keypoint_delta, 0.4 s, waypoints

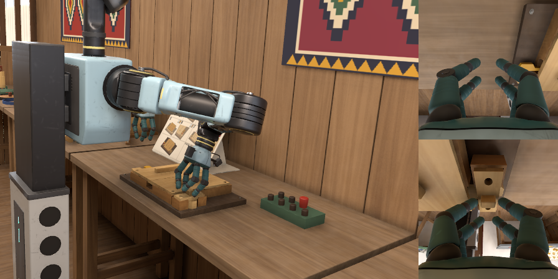R -43 436 1253, -33 90 -27, 62 -1 -79, 33, tips 18 -25 131, 19 24 131, -19 15 129, -19 -15 128. L -240 379 1690, 0 100 0, 59 0 -80, 25, tips 18 20 131, 19 -21 131, -19 -21 131, -19 21 131. Base. Camera 1313, 1 22 98, 100 -6 0

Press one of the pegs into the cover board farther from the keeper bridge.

R523470495497500518491500502t500499500i500503500m500510502r500489503 L501500501494501502499500495t500500500i500500500m500500500r500500500 B499500500
